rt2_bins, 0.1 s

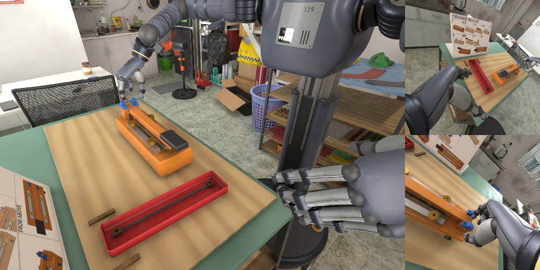R 505 -367 138, 0 0 -100, 100 -3 0, 27, tips 14 18 124, 15 76 125, 6 43 74, -10 40 66, -21 39 60. L 517 297 255, -36 -74 -57, -93 31 18, 96, tips 15 12 123, 21 -106 124, 4 -106 125, -13 -107 122, -28 -104 102. Base. Camera 766 371 441, -51 -67 -54, -78 63 -3

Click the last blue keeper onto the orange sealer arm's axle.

0 127 127 139 128 128 128 149 128 128 128 128 128 128 128 128 128 128 128 128 128 128 128 128 128 128 128 128 128 0 128 128 128 128 128 128 128 128 128 128 128 128 128 128 128 128 128 128
